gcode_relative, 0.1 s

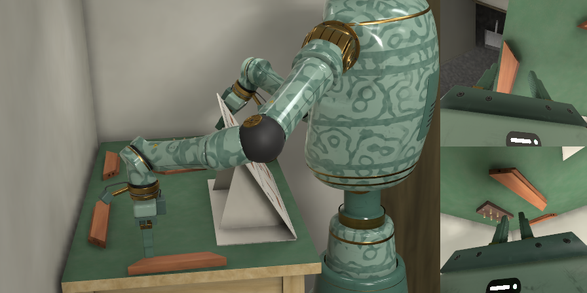R 461 -148 131, 57 0 -82, 0 100 0, 22. L 386 505 55, 0 0 -100, 46 -89 0, 63. Base. Camera -298 1722 765, 36 -87 -33, -93 -36 -5

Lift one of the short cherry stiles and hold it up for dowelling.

G4 P0
